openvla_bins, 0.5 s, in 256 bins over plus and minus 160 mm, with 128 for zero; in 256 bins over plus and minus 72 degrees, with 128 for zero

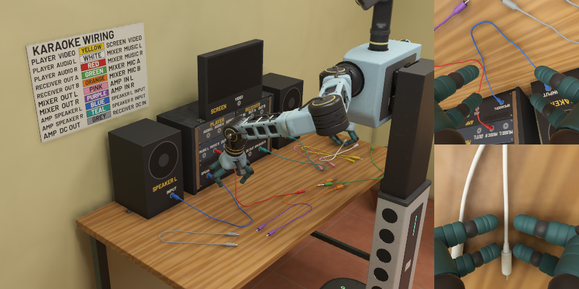R 581 10 2421, -7 96 27, -89 -18 41, 13, tips 19 -15 109, 19 14 108, -19 15 108, -19 -14 108. L 42 119 1726, -9 75 66, -95 14 -28, 57, tips 19 36 119, 19 -37 119, -19 -37 119, -19 36 119. Base. Camera 1015, -1 -91 -41

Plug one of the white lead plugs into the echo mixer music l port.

128 131 129 128 128 128 35 128 128 128 128 128 128 128 129 130 128 127 130 128 128 127 128 128 128 131 128 128 128 128 128 128 128 128 128 128 128 128 128 128 128
